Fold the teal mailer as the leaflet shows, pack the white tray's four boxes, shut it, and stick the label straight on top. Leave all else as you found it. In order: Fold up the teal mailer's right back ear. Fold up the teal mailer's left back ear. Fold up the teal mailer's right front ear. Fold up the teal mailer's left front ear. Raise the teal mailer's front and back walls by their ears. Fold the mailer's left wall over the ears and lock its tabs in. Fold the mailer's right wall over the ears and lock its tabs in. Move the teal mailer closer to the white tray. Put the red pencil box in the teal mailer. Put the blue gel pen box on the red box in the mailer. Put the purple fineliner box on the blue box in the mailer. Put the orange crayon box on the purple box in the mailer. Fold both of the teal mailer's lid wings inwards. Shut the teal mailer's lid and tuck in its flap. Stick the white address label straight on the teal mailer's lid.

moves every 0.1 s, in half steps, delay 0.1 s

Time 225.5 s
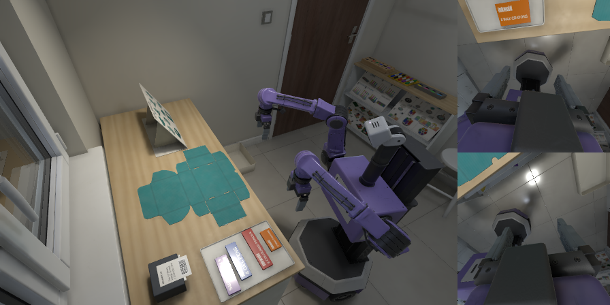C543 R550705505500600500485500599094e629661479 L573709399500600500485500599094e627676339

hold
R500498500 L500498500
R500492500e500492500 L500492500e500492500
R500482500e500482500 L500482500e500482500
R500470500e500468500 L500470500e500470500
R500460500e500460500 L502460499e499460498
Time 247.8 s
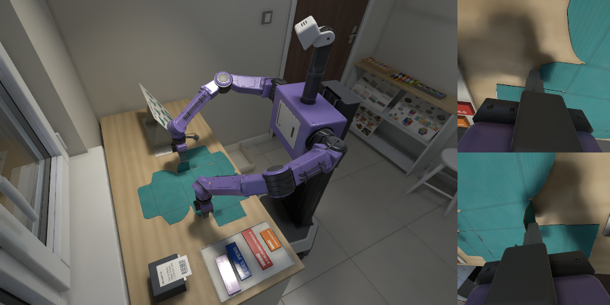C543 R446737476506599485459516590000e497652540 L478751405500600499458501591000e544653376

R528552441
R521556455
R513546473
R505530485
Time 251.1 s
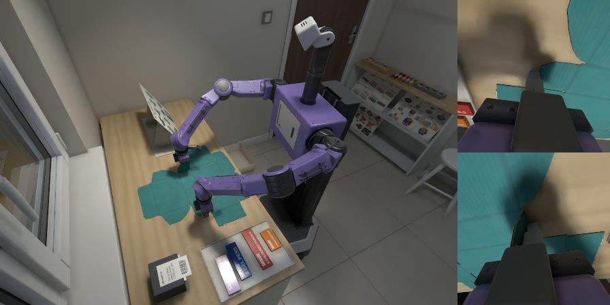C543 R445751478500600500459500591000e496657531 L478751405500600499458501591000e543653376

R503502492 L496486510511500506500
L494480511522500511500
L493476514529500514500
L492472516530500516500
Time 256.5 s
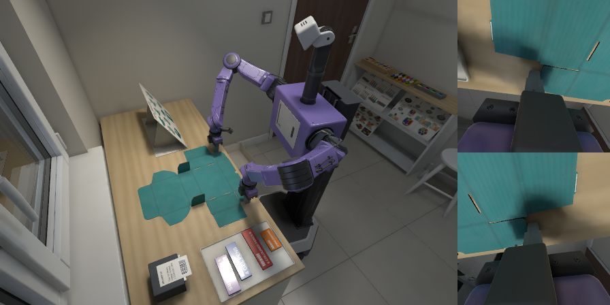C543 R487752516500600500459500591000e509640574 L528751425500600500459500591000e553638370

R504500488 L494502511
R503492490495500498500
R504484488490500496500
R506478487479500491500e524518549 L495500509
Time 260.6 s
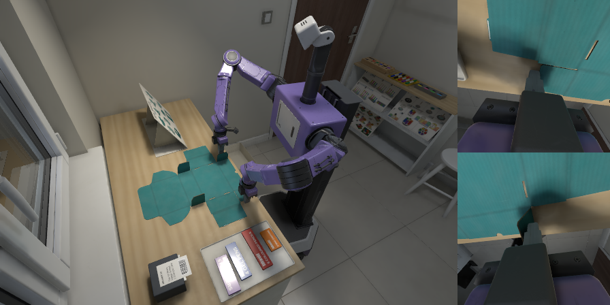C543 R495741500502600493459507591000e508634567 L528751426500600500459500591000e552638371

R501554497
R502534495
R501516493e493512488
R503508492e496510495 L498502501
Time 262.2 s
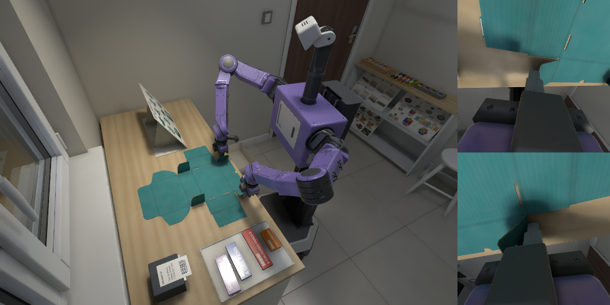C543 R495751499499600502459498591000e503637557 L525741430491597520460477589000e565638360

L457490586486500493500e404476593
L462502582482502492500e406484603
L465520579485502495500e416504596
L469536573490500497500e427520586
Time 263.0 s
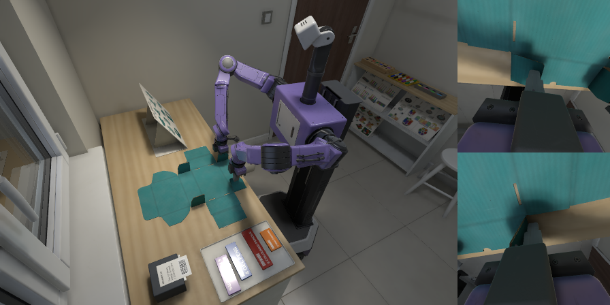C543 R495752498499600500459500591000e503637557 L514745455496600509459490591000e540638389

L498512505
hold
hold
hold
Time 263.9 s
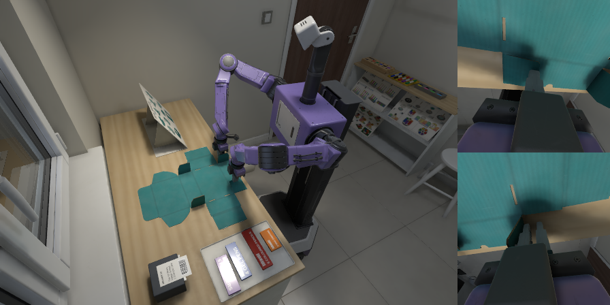C543 R494747499499600500456500590014e504635560 L514746455496599510460489591000e540638389

R472400516501460502500e539470553 L511416480485532495500e529458486
R456426498501456504500e519486525 L505424491483540496500
R439460477501454508500e496504495 L505450513484542498500
R429482464501454508500 L502476532487544501500
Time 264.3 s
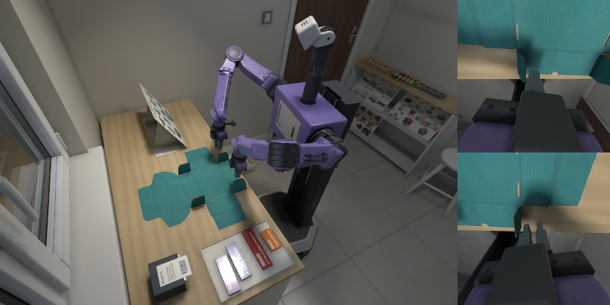C543 R490730502498600499437500577014e511630570 L516732451498600504475496597000e545630385

R426496456500454511500 L503500546488546503500
R426498455499454509500 L503510555490546506500
R426498456498454512500 L504512559490546508500e469512556
R426496455497454510500 L504512559492544507500
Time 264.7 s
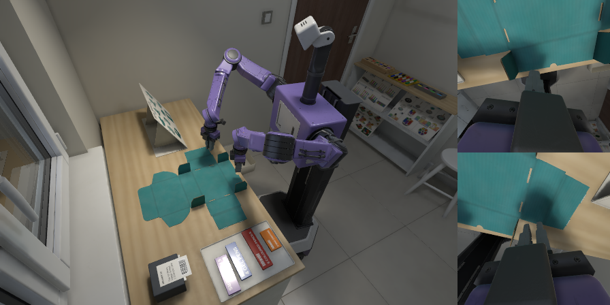C543 R478728496493600498418496557014e507632565 L517729458497600497502503600000e542629393

R426496455496454512500e478532472 L503512557492544507500
R425498453498454512500 L503514557492544507500
R426498455498454512500 L504514559492546507500
R426498456498454512500 L504512559492546507500
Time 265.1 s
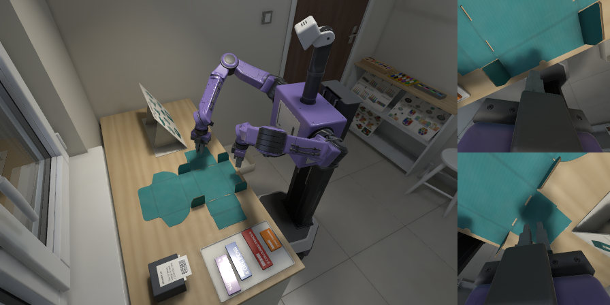C543 R465728488489599495406491532014e503637559 L518732468490599493528509596000e537631403

R426496455496454510500 L502512559492546507500e483518554
R427496454496454512500 L498514559492546507500e484522552
R426496455498454512500 L491516562493544509500e485526554
R427498454498454512500 L484518562491544510500e486528557
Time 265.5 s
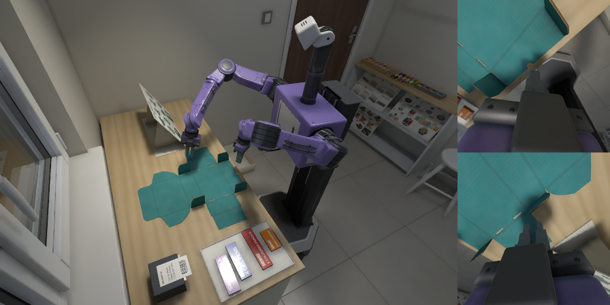C543 R450727479485598489401485501014e499643551 L518734480483598492556516581000e534635415

R426498455498454512500 L475520566494544511500e488532556
R427502454496454512500 L469522567494544511500e489536554
R436524459497458510500 L462524567494546511500e490540551
R447552465497466510500 L462524567494544511500e490552545
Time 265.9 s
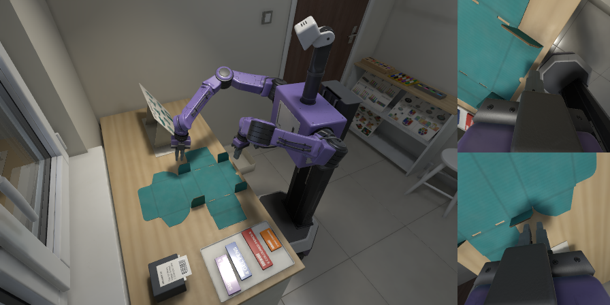C543 R439727473483597485405480477014e497649545 L515737490476597493572523566000e532640423

R468574479499478507500 L465522562496540510500e490560528
R485580491 L471518551497532508500e490566519
R497556499 L482510529498520505500e493548505
R501530502 L493504514
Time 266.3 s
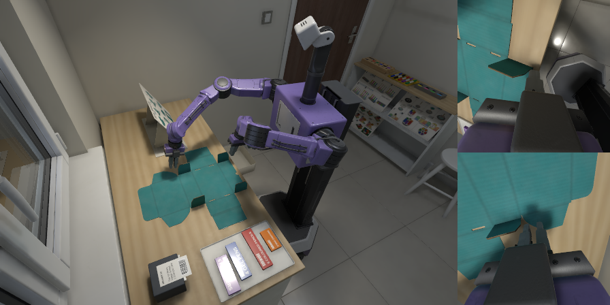C543 R432737468482597481411476462014e496658537 L509741501469595496584529545000e531649429

hold
L500500500501500502500
hold
R500500500
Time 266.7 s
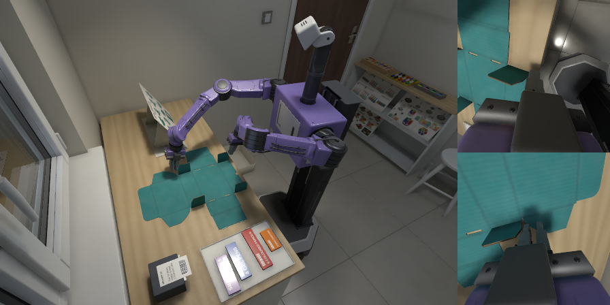C543 R432741469482596481411475462014e496660537 L508742503468595497586530542000e530652429

R502500499 L499498498
R506500493500502500500 L500498489
R511498489 L501498480500502500500
R515498490 L497500477
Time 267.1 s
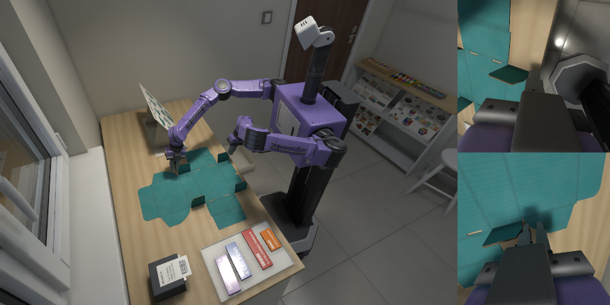C543 R433741468481596481410475463014e496660537 L508742501468595497586531542000e530652428

R516498496 L493500481
R517492504502500499500 L487492488499500503500
R519484510 L484484492497498508500
R527476513504500500500 L476476488494498513500
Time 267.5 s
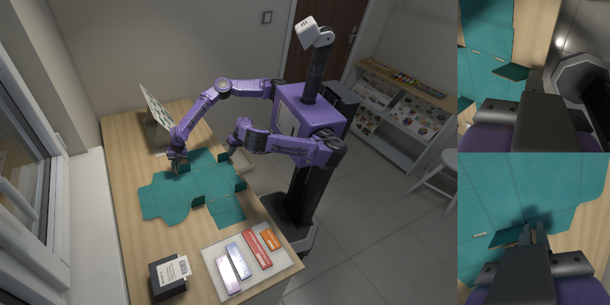C543 R435739467481596481410475463013e496658538 L506741499467594497586532541000e530650426

R532472515506500500500 L471472486492498516500
R537472517508500499500e503470525 L465472482492498518500e503480503
R542474518510500498500e504472526 L459472480490498519500e503484503
R544478519 L455476479490498519500
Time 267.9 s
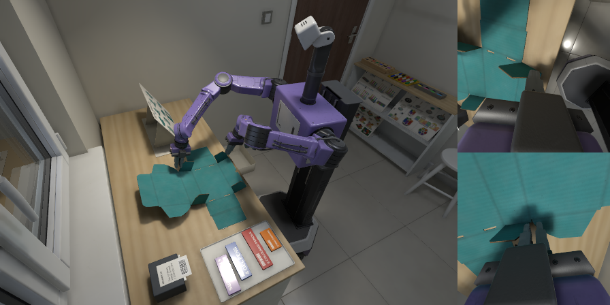C543 R440735469480597484410475463013e497653542 L503736497459591493582540540000e531647427

R547482520510498498500 L451480479490498519500
R548488522508498499500 L451486479490496519500
R548492522510500498500 L450490477491496521500e499506503
R548498522507500497500 L450494477491496521500e495522493
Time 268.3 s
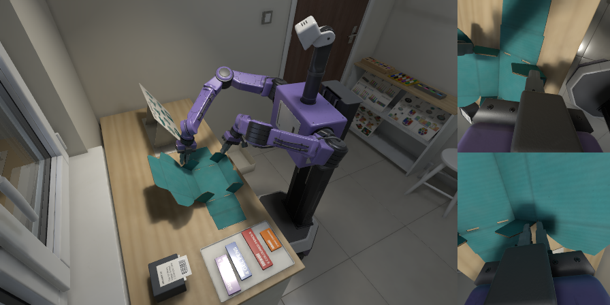C543 R447731473479597489411476461013e498648546 L495733494450586488577550539000e531644428

R548502522 L452496476490498519500e494524491
R548508522503500497500 L450500477490498519500e497516499
R548512522503500497500 L451504475490498519500e497520497
R543518521 L452510476492498518500e495532498
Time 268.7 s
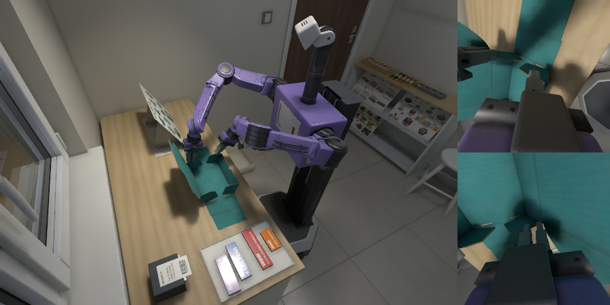C543 R455731476480598491411478461013e499644550 L487731491440579483570561537000e531647427

R538520519502500495500 L454514477492498516500e495534493
R532518515506500487500 L467512483494498511500
R527510513508500482500
R524506512512500476500
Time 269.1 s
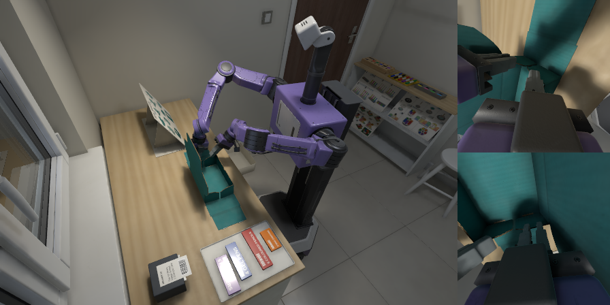C543 R462733479484598493410483461014e500644553 L481732488434572480564568535000e530652427

R524504512513500473500
R524506512511500478500
R524506512507500486500
R524510512
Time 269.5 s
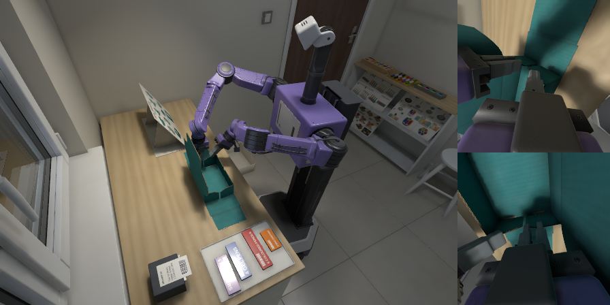C543 R466734481497600499408497460014e499644551 L481732488434572480563569535000e530652427

R522510511501500497500
R516514508
R516516508e500510511
R511516506
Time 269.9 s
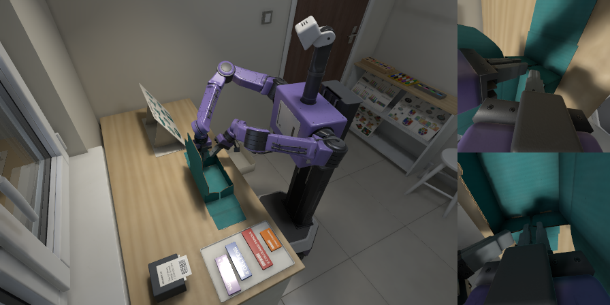C543 R470735483499600500408499460014e500643552 L481732488433572480563569535000e530652427

R511516506
R509514505
hold
hold
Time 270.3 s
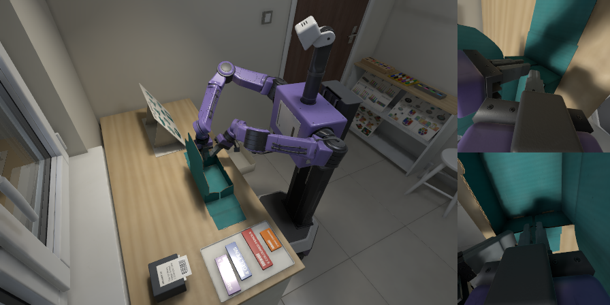C543 R471736483498600500408498460013e500644554 L481732488434572480563569535000e530652427

hold
L513486501
L530468501503496497500
L552462479510488492500
L560472450516478485500e505462438
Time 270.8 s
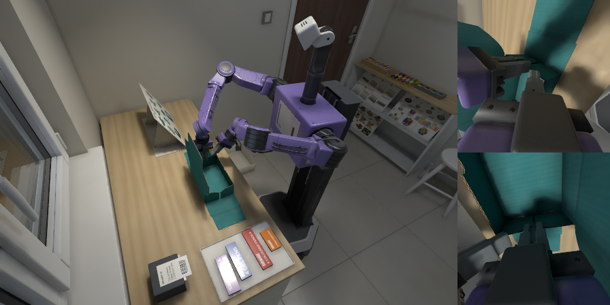C543 R471736483499600500408499460013e500644554 L484729488434573480564568537000e530650426

R503512503 L564486423521472478500e507470415
L562496413523470476500e511480403
L561498411524468475500e517480398
L561498411523468476500e523484398
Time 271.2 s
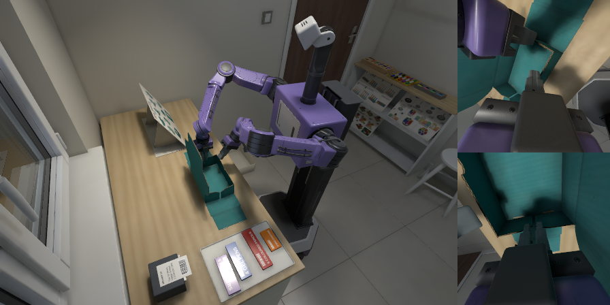C543 R472736483499600500408499460013e500644554 L495726475447582480564555554000e531644414

L561496411523468476500e532486392
L562498413523468476500e539490394
L560498413524466475500e548494390
L557500410523466476500e557502389
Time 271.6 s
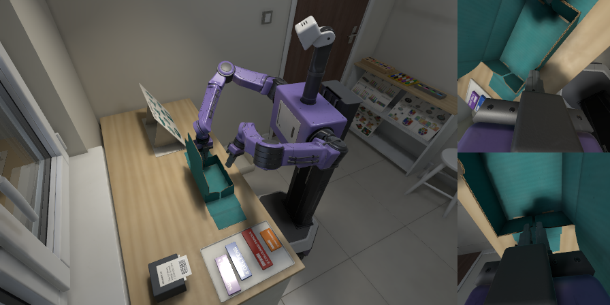C543 R472736483499600500408499460013e500644554 L505726460462591484559537572000e536641395

L551502406521464478500
L545506402519462482500
L534510398518460486500e580512403
L526514394515458490500e584518410
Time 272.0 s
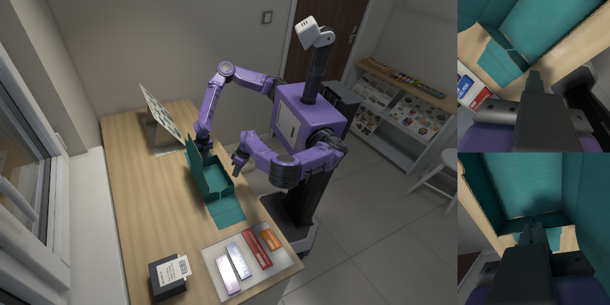C543 R472736483499600500408499460013e500644554 L514726441478597490543519588000e549642372

L521518390513456490500e589524417
L516520390511456491500e591522427
L514520391510456492500e589524438
L510520392510456494500e590524446
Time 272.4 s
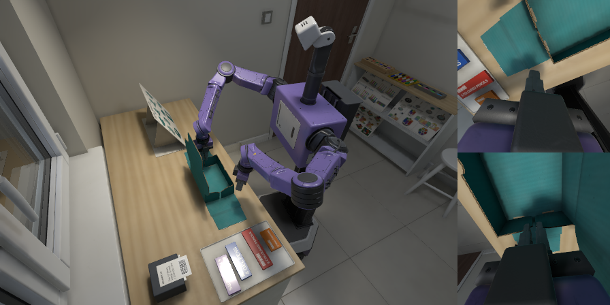C543 R472736483499600500408499460013e500644554 L517729422485599493519510598000e565646358

L509520395509456494500e584524457
L505522399509456494500e578524464
L498528408508456493500e556522478
L491534419509456490500e537520485
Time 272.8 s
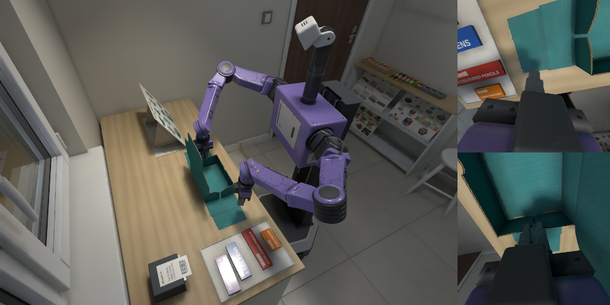C543 R472736483499600500408499460013e500644554 L518732406489599495496504600000e576649352

L481540432508458488500
L477542442508458488500
L475540454506464489500
L479534465505470491500
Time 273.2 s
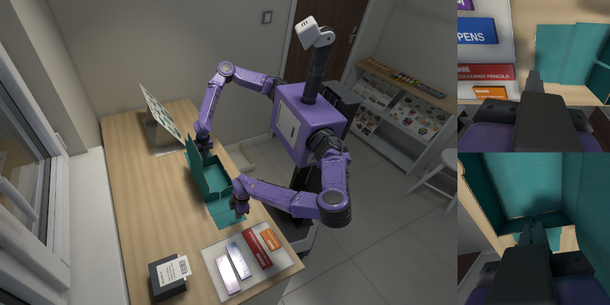C543 R472736483499600500408499460013e500644554 L515739394497600499471500596000e580652350

L487520477502482495500
hold
hold
hold
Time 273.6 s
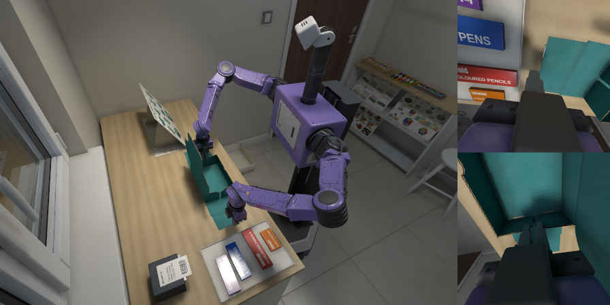C543 R472736483499600500408499460013e500644554 L513743390500600500460500592000e578653351

L497514503
L493526503
L491538504
L490536502
L494530502
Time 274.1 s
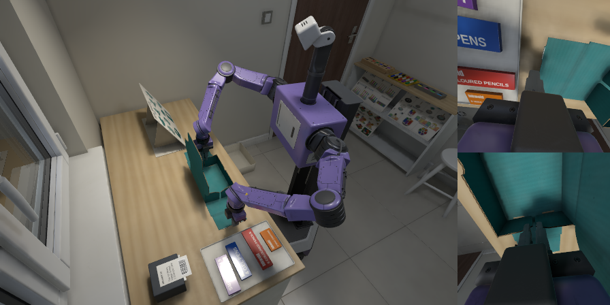C543 R472736483499600500408499460013e500644554 L512746391500600500461500592000e576654351

L498522501499500503500
L498518501e500512500
L499514503e498512501
L497510503
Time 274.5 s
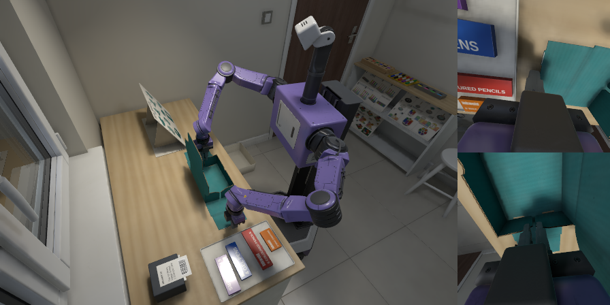C543 R472736483499600500408499460013e500645554 L511751391499600500461500592000e574657352

L496504506
L495504509
L494502511502500499500
L494494511507500501500
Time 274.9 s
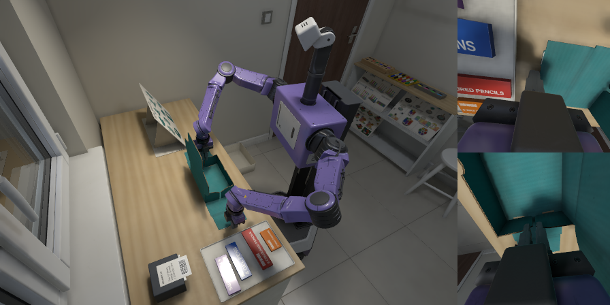C543 R472736483499600500408499460013e500644554 L511751392499600500461500592000e574657352

L494482511516500507500
L492470512527500513500
L493464514535500518500
L490460519542500520500
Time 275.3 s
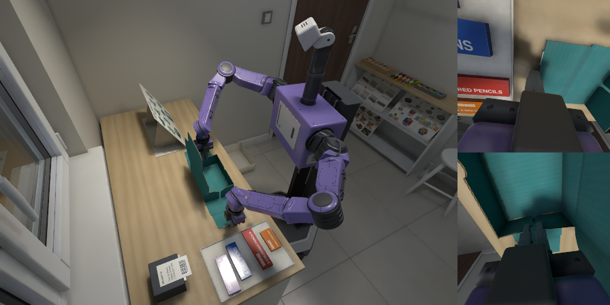C543 R472736483499600500408499460013e500644554 L511749393497600507461493592000e577657351

L488456524544500519500
L483452533544500519500
L481454538542500518500
L477458546537500517500
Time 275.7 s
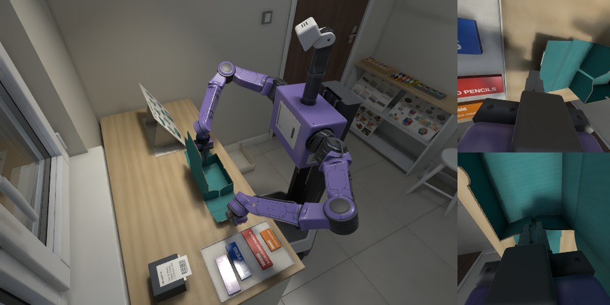C543 R472736483499600500408499460013e500645554 L509742396486594531463466586000e588659348

L475464549535500516500
L474474554529500514500
L474486554523500510500
L480504542510500503500
